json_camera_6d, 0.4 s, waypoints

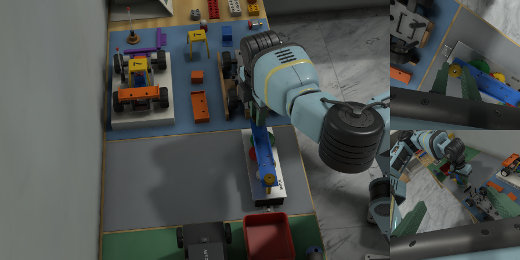R 275 -426 1319, -31 94 -16, -89 -23 39, 110. L 148 -32 1362, 5 65 76, 37 69 -62, 22. Base. Camera 1887, -5 -65 -75
{"right": {"position": [0.275, -0.426, 1.319], "rotation": [-0.330, -0.262, -0.907, -0.890, -0.234, 0.391], "gripper": 0.110}, "left": {"position": [0.148, -0.032, 1.362], "rotation": [0.930, -0.308, 0.203, 0.365, 0.693, -0.622], "gripper": 0.022}, "base": [0.000, 0.000, 0.000]}

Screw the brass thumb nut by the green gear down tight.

{"right": {"position": [0.275, -0.426, 1.319], "rotation": [-0.330, -0.261, -0.907, -0.890, -0.233, 0.391], "gripper": 0.110}, "left": {"position": [0.148, -0.032, 1.361], "rotation": [0.934, -0.299, 0.196, 0.354, 0.697, -0.623], "gripper": 0.012}, "base": [0.000, 0.000, 0.000]}
